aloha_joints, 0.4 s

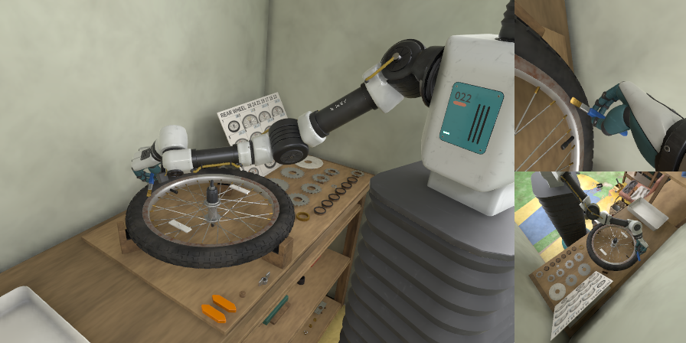R joints 29 38 47 -9 -52 12, 445 -715 932, -31 -49 -82, 85 -53 -1, 8, tips 16 33 124, 25 56 126, 7 57 125, -10 43 56, -22 42 51. Torso joints 444. Base. Camera 706 316 1477, -48 -75 -45, -85 52 4
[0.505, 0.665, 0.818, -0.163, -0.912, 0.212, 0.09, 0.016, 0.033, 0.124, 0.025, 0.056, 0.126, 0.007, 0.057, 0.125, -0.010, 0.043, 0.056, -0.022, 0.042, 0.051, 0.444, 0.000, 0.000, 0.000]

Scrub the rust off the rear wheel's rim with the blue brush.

[0.425, 0.636, 0.990, -0.020, -0.833, -0.037, 0.00, 0.020, 0.055, 0.116, 0.022, 0.045, 0.121, 0.006, 0.046, 0.120, -0.010, 0.043, 0.056, -0.021, 0.041, 0.052, 0.444, 0.000, 0.000, 0.000]
